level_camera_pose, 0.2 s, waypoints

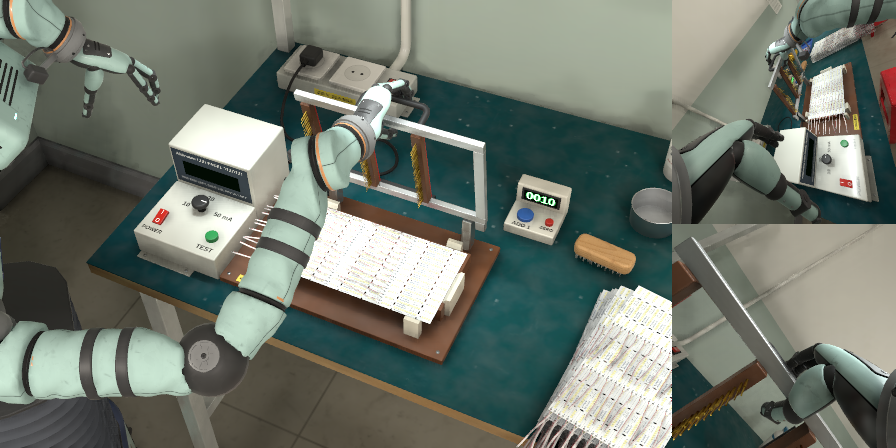R 37 869 1019, 47 72 51, 34 -69 65, 37, tips 13 15 105, 18 64 105, 4 64 105. L -367 835 1031, -4 100 -1, -95 -4 -30, 81, tips 13 10 103, 18 -89 104, 3 -90 105. Camera 1120, -4 73 68, 100 6 0
R509717505547572551534431565037t500500500i500500500m500500500 L408709508496600499405496470081t500500500i500500500m500500500

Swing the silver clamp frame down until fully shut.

R503720493547570554533430563036 L408709508496600499405496469081
